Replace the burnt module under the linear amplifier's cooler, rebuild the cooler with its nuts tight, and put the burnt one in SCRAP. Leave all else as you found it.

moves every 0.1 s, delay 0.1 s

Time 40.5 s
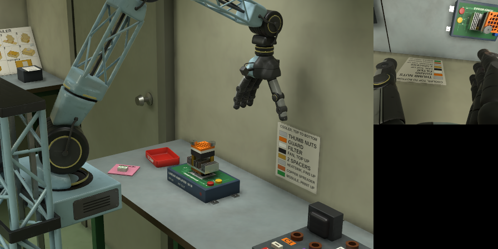C518 R562641718500600500439500579153t500408676i530590678m500590678r470590678e472531657

hold
Ri500503499r500503499
Ri500513494r500513494
Ri500520490r500520490
Ri500527483r500527483
Ri500521485r500521485
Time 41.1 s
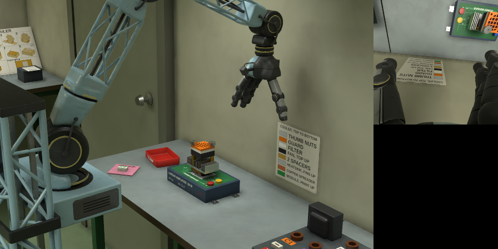C518 R562641718500600500439500579153t500407676i530611668m500590678r470611668e472531657

Ri500513489r500513489
Ri500507494r500507494
hold
hold
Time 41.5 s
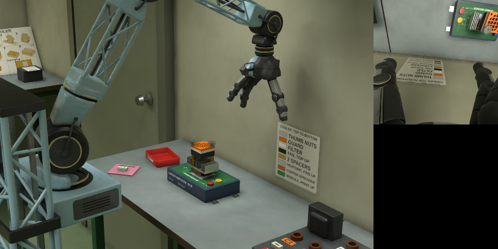C518 R562641718500600500439500579153t500407676i530625657m500590678r470625657e472531657

R496501502t500504500m500497500
R491503506t500507500m500493500
R483506511t500510500m500490500
R476510516t500510499m500490499
R468513522t500509499m500490499
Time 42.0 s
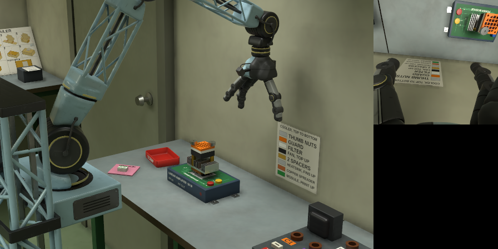C518 R558642720500600500439500579145t500415676i530625657m500582679r470625657e470531658

R461515526t500508500m500490500
R457516528t500507500m500490500
R456517528t500507500m500490500
R456517528t500507500m500489500
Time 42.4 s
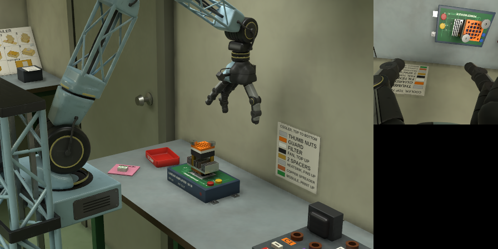C518 R542649731500600500439500579121t500425676i530625657m500569678r470625657e465529661

R457516529t500507500m500489500
R462514526t500508500m500489500
R468512521501500500500t500508500m500489500
R476510515t500509499m500489500
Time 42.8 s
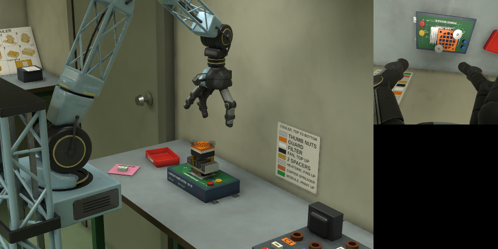C518 R524656743500600499439501579100t500433676i530625657m500556678r470625657e460528666

R484506510t500509499m500488500
R491504506t500509500m500488500
Rt500509500m500488500
Rt500509500m500489500
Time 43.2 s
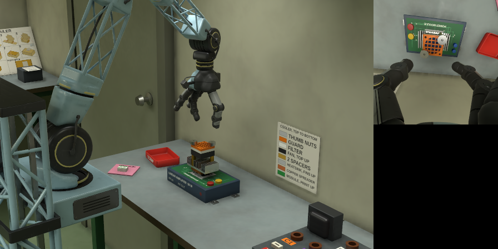C518 R516659748500600500439500579073t500444676i530625657m500540678r470625657e459528668

R500499500t500510500m500495500
Rt500511500m500495500
Rt500512500m500496500
Rt500512500m500497500
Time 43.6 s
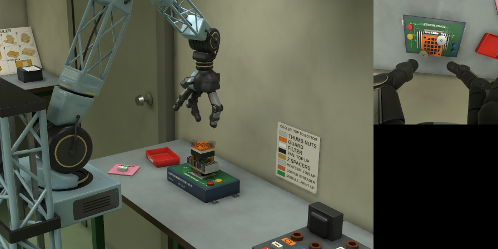C518 R516659748500600500439500579056t500453676i530625657m500533678r470625657e459528668

Rt500508500m500499500
Rt500506499i500498502m500488497r500498502
Rt500516495i500493506m500472490r500493506
R500500500500503500500t500502500i500501500m500502501r500501500
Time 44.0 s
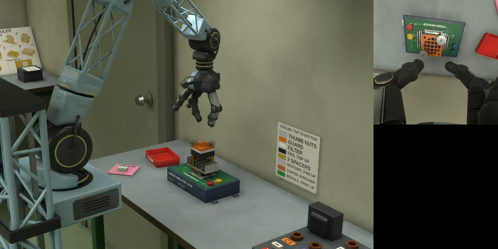C518 R516659748500600500439500579035t500465675i530624658m500523676r470624658e459528668

R499501500500510500500t500500501i500502498r500502498
R498502499500519500500t500497502
R498502499500531500500
R497502499500539500500
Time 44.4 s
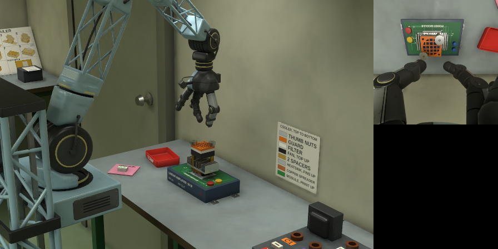C518 R516660748500600500457500590037t500468675i530624657m500528678r470624657e457528669

R497503499500542500500m500501500
R497504499500543500500
R497504499500544501500
R497504498500544500500
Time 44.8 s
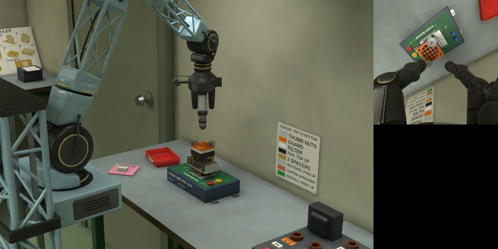C518 R515661748500600500512500599038t500468676i530625657m500529678r470625657e454527672

R496504498500544500500
R496503499500543500500
R497503499500543500500
R497503499500544500500
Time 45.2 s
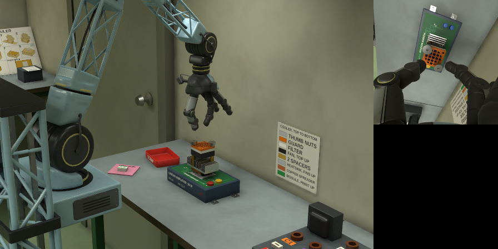C518 R513663747500600500577500564038t500468676i530625657m500529678r470625657e450527675

R496503499501544500500
R496503499501543500500
R496504499500543500500
R497504499500543500500
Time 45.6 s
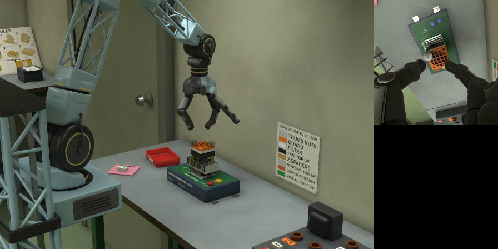C518 R511664747500600500600500502038t500468676i530625657m500529678r470625657e446527678

R497504499500544500500
R497503498500544500500
R497503499500543501500
R497503499500543501500
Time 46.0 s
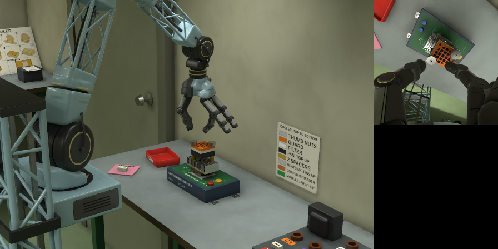C518 R510666746500600500580500440038t500468676i530625657m500529678r470625657e443528681

R497504499500544500500
R496504499500544500500
R496503499500543500500
R497503499500543500500
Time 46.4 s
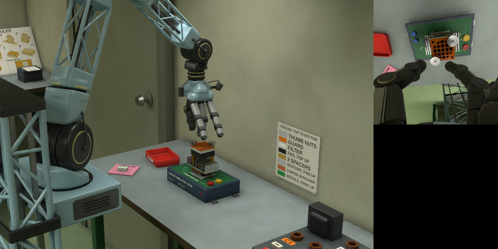C518 R509667746500600500533500406038t500468676i530625657m500529678r470625657e440528684

R497503499500542500500
R497503499499541500500
R498503499499534500500
R498502499500524500500
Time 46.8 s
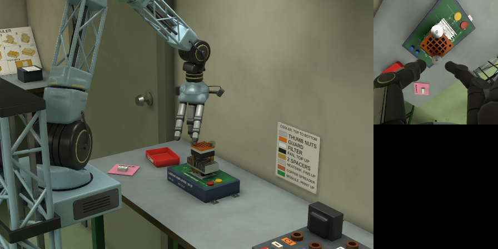C518 R507668746500600500463500407038t500468676i530625657m500529678r470625657e434529689

R499501499500513500500
hold
hold
hold
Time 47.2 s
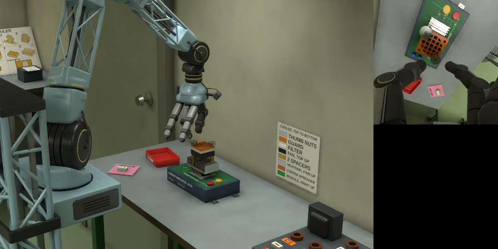C518 R507669745500600500448500415038t500468676i530625657m500529678r470625657e433529689

R500501500
R499506500
R498511500
R499514500
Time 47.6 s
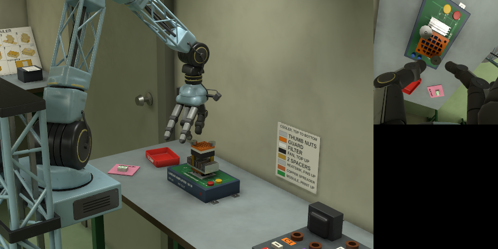C518 R507671746500600500448500414038t500468676i530625657m500529678r470625657e434530690

R500514500t500501500m500498500
R501511500t500505500m500494500
R500507499t500508501m500491500
R500503499t500510501m500494500
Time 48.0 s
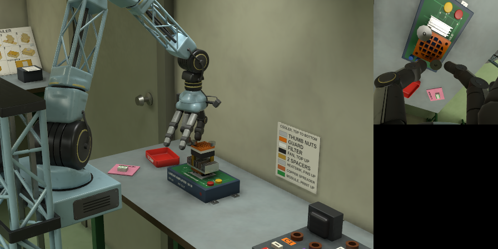C518 R507676746500600500448500414029t500472676i530625657m500524678r470625657e435532693

R500501500t500505500m500494500
Rt500506500m500495500
Rt500505498i500499501m500493497r500499501
Rt500511496i500494505m500483493r500494505
R500501500500499500500t500518492i500493506m500473487r500493506
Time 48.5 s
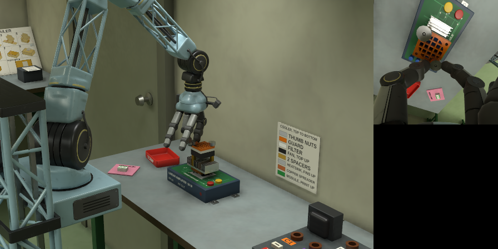C518 R507677746500600500448500414019t500478676i530623658m500520678r470623658e435532693

R500500500500493500500t500519492i500492506m500472487r500492506
R500500500500484501500i500492506m500471487r500492506
R500500500500476501500i500492506r500492506
R500500499500472500500i500492505r500492505
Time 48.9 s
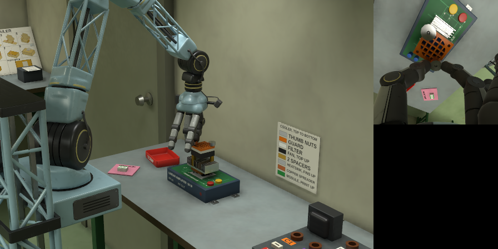C518 R507677746500600500463500407018t500478675i530614665m500520678r470614665e436531693

R500500499500481499500i500492505r500492505
R500500500i500492505r500492505
R500500500500499500500i500492505r500492505
Ri500492504r500492504
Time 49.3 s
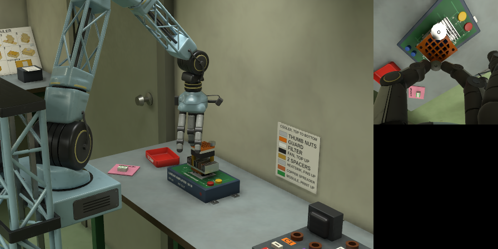C518 R507677746500600500484500401018t500478675i530603672m500520678r470603672e438531691

R500500500500498500500i500493504r500493504
R500499500500488500500i500494503r500494503
R500499500500476500500
R500499500500465500500
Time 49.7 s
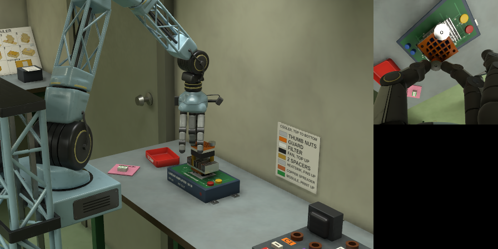C518 R507677746500600500502500400018t500479675i530596676m500520678r470596676e439531690

R500499500500458500500
R501499500500456500500
R501499500500455500500
R501499501500455500500
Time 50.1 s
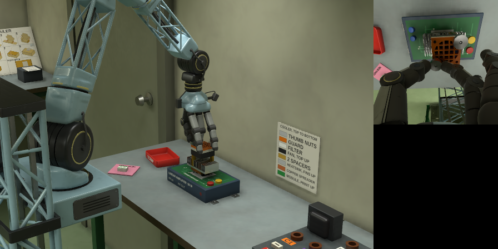C518 R507677745500600500563500422018t500479675i530595676m500520678r470595676e444530686

R501499501501455500500
R500499501501455500500
R500499501500455500500
R500499501500455500500
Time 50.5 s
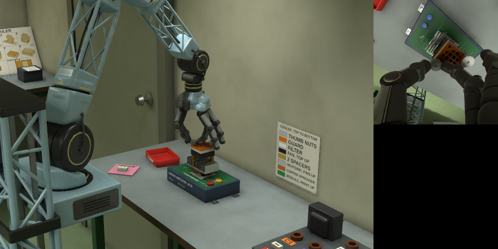C518 R507677745500600500598500480018t500479675i530595676m500520678r470595676e448529682

R500499502500455500500
R500499502500455500500
R500499502500455500500
R500499502501455500500
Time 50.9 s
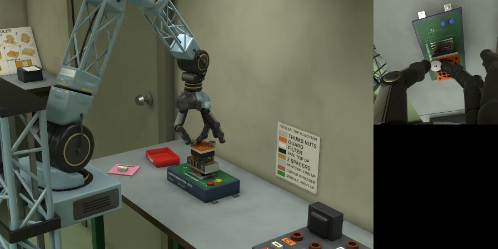C518 R507677745500600499592500539018t500478675i530595676m500519678r470595676e452529679

R500499502501455500500
R499499502500455500500
R499499502500455500500
R499499502500455500500
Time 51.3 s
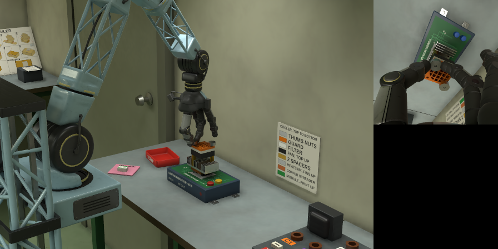C518 R507677745500600500547500588018t500478675i530595676m500519678r470595676e456530675

R499499502500455500500
R499499502500455500500
R499499501500455500500
R498499501500455500500
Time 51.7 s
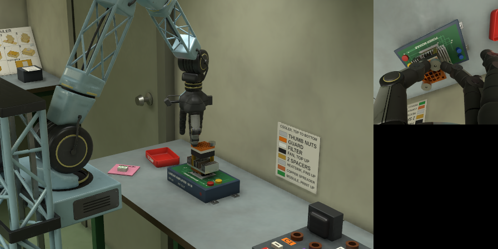C518 R507677746500600500472500596018t500478676i530595676m500519678r470595676e462530671

R498499501500454500500
R499499501500453500500
R499499500500453500500
R499499500500453500500
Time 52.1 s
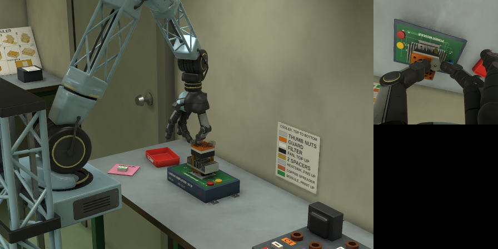C518 R507677746500600500421501562018t500478676i530595676m500519678r470595676e466531668

R499499500500453500500
R499499500500453500500
R499499500500453500500
R499499500500453500500
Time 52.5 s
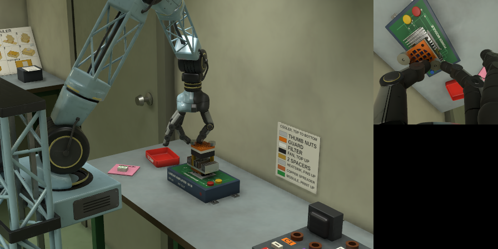C518 R507677746501600500401501485018t500478676i530595676m500519678r470595676e474533662

R499499500500453500500t500510497m500485495
R500499500500453500500t500501500m500499500
R500499500499461500500t500499500m500501500
R500500500500479500500
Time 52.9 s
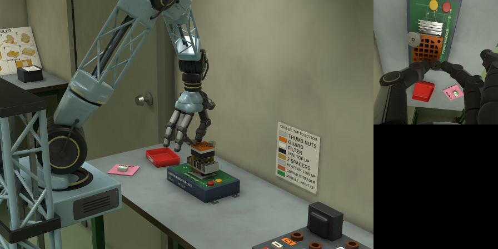C518 R507676745500600500428500431021t500477676i530595676m500521679r470595676e479536658

Rt500499499m500500499
R500500500500500500500
R500500500t500495499i500502499m500504499r500502499
Rt500494500i500515492m500506499r500515492
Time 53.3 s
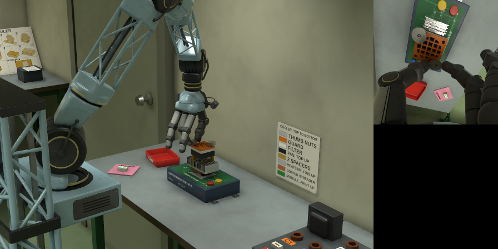C518 R507677746500600500436500423025t500475675i530595676m500523678r470595676e482537656

Rt500496501i500517491m500506500r500520488
R500500499500504500500i500516490m500503501r500520487
R500500500500515500500i500514490r500515489
R500499500500527500500i500512491m500499500r500510492
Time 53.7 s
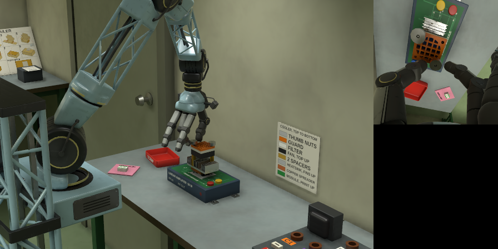C518 R507677745500600500428500430034t500471676i530615665m500528678r470618662e480536657

R500499500500538500500i500509493r500506495
R500499500500545500500
R500499500500547500500i500502498r500502498
R500499501500547500500
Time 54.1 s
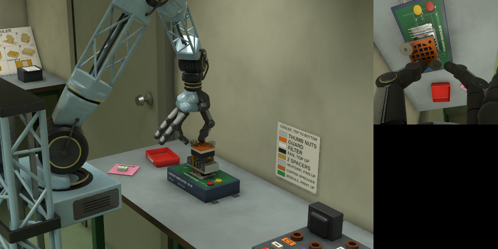C518 R507676746500600500401500487033t500471676i530624658m500527678r470624658e473533662

R500500501501547500500i500501499
R500500500501547500500
R500500499500547501500
R500499500500546501500
